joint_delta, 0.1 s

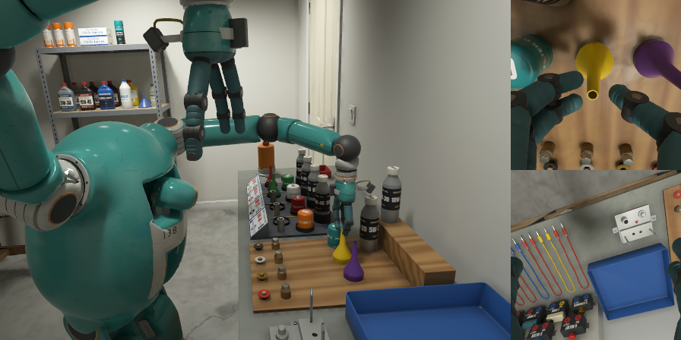R joints -14 148 44 71 -40 108 110, 388 -327 492, 0 0 -100, 0 100 0, 126, tips 0 -75 146, 12 74 147, -12 74 147. L joints 92 47 -77 71 -87 86 -33, 569 186 118, -1 1 -100, 24 -97 -1, 22, tips 0 20 145, 12 -19 146, -12 -19 147. Torso joints 478. Base. Camera 534 -736 572, -22 93 -29, 98 22 -4

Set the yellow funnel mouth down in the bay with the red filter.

L481491494495488479499499t500500500i500500500m500500500 B500500500
